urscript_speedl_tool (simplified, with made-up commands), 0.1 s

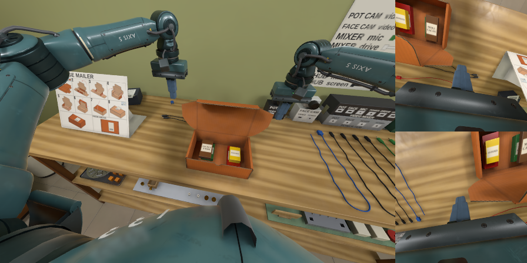R 308 305 399, 0 100 0, -98 0 20, 0. L -93 251 461, -1 100 -1, -98 -1 20, 0. Base. Head 12 44. Camera 506, 0 70 72, 100 0 0

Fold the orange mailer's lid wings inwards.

right: speedl(in_tool([0.000, 0.000, 0.000, 0.00, 0.00, 0.00]), a=5)
right: rq_move(254)
left: speedl(in_tool([-0.047, -0.036, 0.205, 0.00, 0.00, 0.00]), a=5)
left: rq_move(255)
set_base([0.000, 0.000, 0.00])
set_head([0.00, 0.00])
